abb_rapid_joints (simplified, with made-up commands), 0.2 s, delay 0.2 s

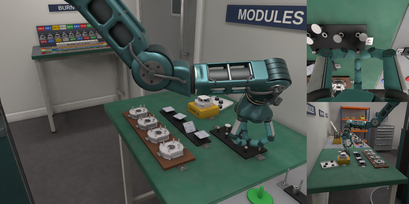R joints 39 31 63 40 -92 93, 488 -239 36, 0 0 -100, -65 -76 0, 13, tips 0 -15 137, 13 7 137, -13 7 137. Torso joints 749. Base. Camera -45 -535 429, 52 75 -42, 82 -58 -2
MoveAbsJ [39.0,30.6,62.6,40.0,-91.8,93.2], v10, fine, tool0;
g_MoveTo 13.3;
Set_thumb [0.0,-15.1,136.9];
Set_index [13.0,7.5,136.7];
Set_middle [-12.8,7.4,136.6];
Set_torso [749.2];
Set_base [0.0,0.0,0.0];

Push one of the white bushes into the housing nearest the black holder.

MoveAbsJ [39.0,30.7,61.1,40.0,-90.7,92.2], v30, fine, tool0;
g_MoveTo 13.6;
Set_thumb [0.0,-15.1,137.0];
Set_index [13.3,7.5,136.9];
Set_middle [-12.8,7.8,136.8];
